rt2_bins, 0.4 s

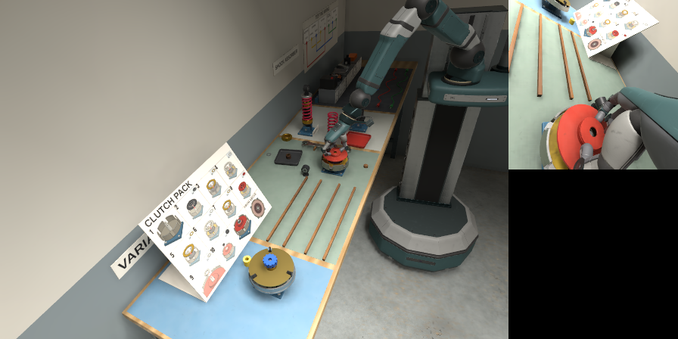R 441 -443 72, 0 2 -100, 62 -78 -1, 24, tips 16 20 107, 17 73 108, 7 44 63. Base. Camera 1515 -279 809, -72 -36 -59, -36 92 -13

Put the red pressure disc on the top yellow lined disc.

0 128 128 121 128 128 128 232 128 128 128 128 128 128 128 128 128 128 128 128
